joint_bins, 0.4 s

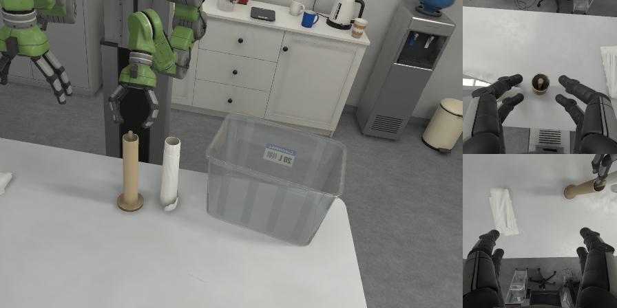R joints -16 61 52 6 106 164 32, 635 -39 420, 0 0 -100, 0 100 0, 126, tips 18 -74 147, 18 74 147, -18 74 147, -18 -74 147. L joints -10 -30 75 93 124 133 -130, 506 152 293, 54 2 -84, 5 -100 0, 57, tips 18 37 146, 18 -36 146, -18 -36 146, -18 36 146. Torso joints 720. Camera 1392 401 908, -80 3 -60, -8 98 15

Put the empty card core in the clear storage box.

128 128 128 128 128 128 128 255 128 128 128 128 128 128 128 128 128 128 128 128 127 128 75 146 162 72 167 121 128 128 128 128 126 128 128 126 128 128 130 128 128
